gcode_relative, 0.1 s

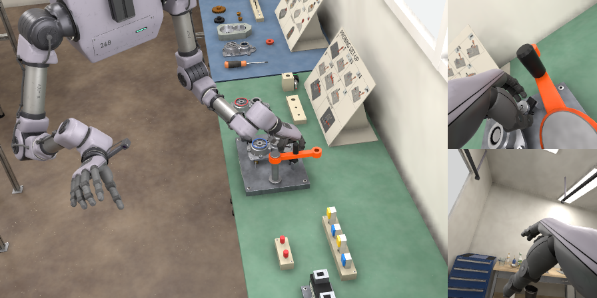R 569 -331 464, 88 -15 -44, 32 -50 80, 96, tips 15 -12 123, 26 105 124, 5 106 125, -16 106 122, -40 102 103. L 412 380 83, 0 0 -100, -33 -94 0, 37, tips 15 -21 124, 23 -73 125, 5 -73 125, -11 -40 66, -27 -37 59. Base. Camera 1423 -562 1333, -63 41 -66, 60 80 -7

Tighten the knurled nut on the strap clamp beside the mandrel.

T2 G91 G1 X-2.7 Y1.3 Z-0.2 A-0.1 B0.2 C3.6 S34.7
T2 M100 (thumb) 0.0 1.6 0.0
T2 M100 (ring) 0.3 -1.0 -0.1
